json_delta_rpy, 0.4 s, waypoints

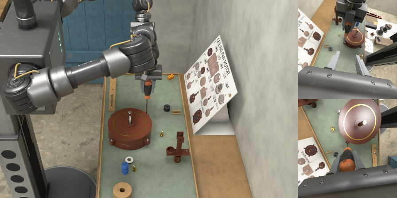R 481 59 211, 0 -1 -100, -100 1 0, 33. L 462 244 289, 1 -71 -71, -100 -1 0, 46. Base. Camera 405 -1148 1294, 5 73 -69, 100 -4 4

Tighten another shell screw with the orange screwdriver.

{"right": {"position": {"x": 0.0, "y": 1.3, "z": 3.3}, "rotation": {"roll": 0.4, "pitch": 0.0, "yaw": -30.9}, "grip": 0.00}, "left": {"position": {"x": 0.3, "y": 0.0, "z": -0.1}}}
